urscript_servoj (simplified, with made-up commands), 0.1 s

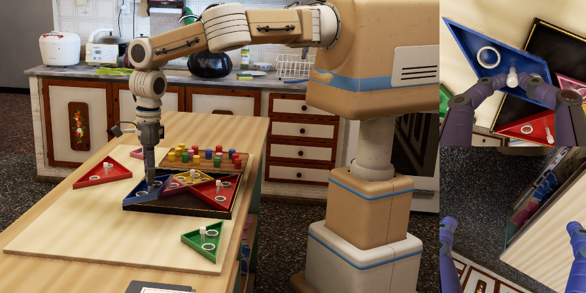R joints 124 1 -106 77 -84 36 74, 400 -89 1172, 0 0 -100, 0 100 0, 126, tips 0 -74 146, 0 74 147. L joints 80 118 -101 89 -69 5 -132, 58 679 949, 0 0 -100, 97 -24 0, 7, tips 0 12 145, 0 -12 145. Torso joints 595. Base. Camera -1087 1093 1430, 84 -45 -31, -46 -89 3
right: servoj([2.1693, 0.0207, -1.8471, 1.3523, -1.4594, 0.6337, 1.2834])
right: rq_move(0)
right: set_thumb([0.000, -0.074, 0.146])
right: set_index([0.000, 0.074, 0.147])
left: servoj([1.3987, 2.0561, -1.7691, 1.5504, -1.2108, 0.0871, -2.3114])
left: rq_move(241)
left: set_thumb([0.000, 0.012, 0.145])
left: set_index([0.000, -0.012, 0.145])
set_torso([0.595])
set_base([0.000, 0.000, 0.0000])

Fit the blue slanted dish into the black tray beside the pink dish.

right: servoj([2.1702, 0.0223, -1.8450, 1.3557, -1.4599, 0.6332, 1.2854])
left: servoj([1.4019, 1.9177, -1.7177, 1.6159, -1.2535, 0.0423, -2.0868])
left: rq_move(255)
left: set_thumb([0.000, -0.009, 0.134])
left: set_index([0.000, 0.019, 0.128])
set_base([0.000, 0.000, 0.0001])
